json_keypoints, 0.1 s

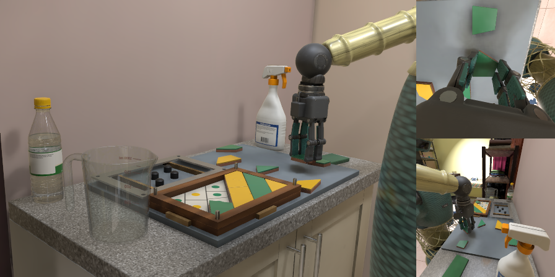R 546 -138 67, -1 1 -100, -100 7 1, 43. Camera -199 655 339, 81 -54 -23, -54 -84 3
{"arm": {"points": [547.4, -139.4, 186.8, 577.6, -140.5, 66.5, 514.9, -136.4, 67.1]}}

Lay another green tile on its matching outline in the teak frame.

{"arm": {"points": [537.8, -103.3, 208.3, 561.5, -110.1, 87.9, 510.6, -95.0, 88.8]}}
